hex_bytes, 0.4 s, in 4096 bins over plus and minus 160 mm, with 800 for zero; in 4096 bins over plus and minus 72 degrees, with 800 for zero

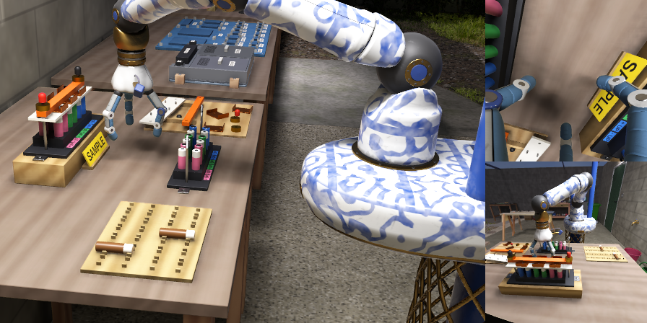R -218 488 1319, 0 100 2, -98 0 21, 92, tips 0 -54 147, 47 27 147, -47 27 147. Base. Camera 557, 2 39 92, 100 -5 0

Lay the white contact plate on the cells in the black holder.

80080080080080080058F8008008008008008008008008008114AE7FF
